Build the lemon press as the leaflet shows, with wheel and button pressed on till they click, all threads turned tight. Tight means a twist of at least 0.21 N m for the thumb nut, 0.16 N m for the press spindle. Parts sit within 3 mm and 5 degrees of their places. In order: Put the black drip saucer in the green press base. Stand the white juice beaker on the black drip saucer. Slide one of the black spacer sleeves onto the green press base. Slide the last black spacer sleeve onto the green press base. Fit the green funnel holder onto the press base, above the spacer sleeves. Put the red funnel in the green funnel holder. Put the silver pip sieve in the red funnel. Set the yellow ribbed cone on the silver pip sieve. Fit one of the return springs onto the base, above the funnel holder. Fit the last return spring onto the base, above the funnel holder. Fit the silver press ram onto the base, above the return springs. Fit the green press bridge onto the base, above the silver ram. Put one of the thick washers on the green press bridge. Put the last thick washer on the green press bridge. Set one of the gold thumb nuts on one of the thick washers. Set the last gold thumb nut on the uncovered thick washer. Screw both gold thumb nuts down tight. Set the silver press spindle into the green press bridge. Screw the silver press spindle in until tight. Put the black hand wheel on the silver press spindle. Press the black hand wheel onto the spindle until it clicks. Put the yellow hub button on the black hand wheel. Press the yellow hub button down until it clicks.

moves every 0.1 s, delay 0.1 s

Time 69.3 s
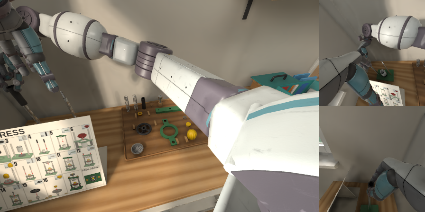C542 R357577363503588452400501497007t522539653i524576654m509556579e490556370 L420548331501600500578499438119t522514652i530370654m506370654e369511225 E448542

R506499496499500500500
hold
hold
R500500500
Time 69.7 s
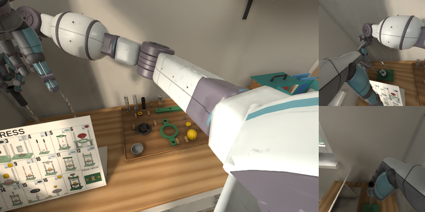C542 R359576362502588452400501497007t522539653i524576654m509556579e491556371 L420548331501600500578499438119t522514652i530370654m506370654e369511225 E448542

hold
hold
hold
R498500501500499499500
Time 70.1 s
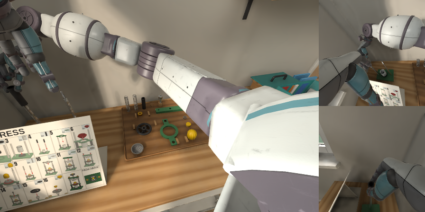C542 R359576362502587452400501497007t522539653i524576654m509556579e492556371 L420548331501600500578499438119t522514652i530370654m506370654e369511225 E448542

R497501502
R497501501
hold
R500502500
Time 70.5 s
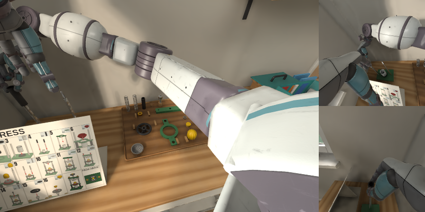C542 R358577363504587452400502496007t522539653i524576654m509556579e490556370 L420548331501600500578499438119t522514652i530370654m506370654e369511225 E448542

R501504500
R500506500
R500507500
hold
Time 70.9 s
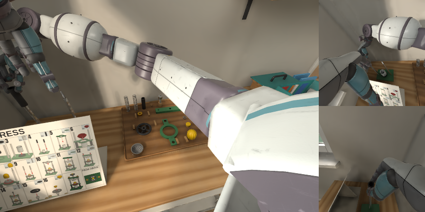C542 R358578363504587452400502496007t522539653i524576654m509556579e490556370 L420548331500600500578500438119t522514652i530370654m506370654e369511225 E448542

hold
hold
hold
hold
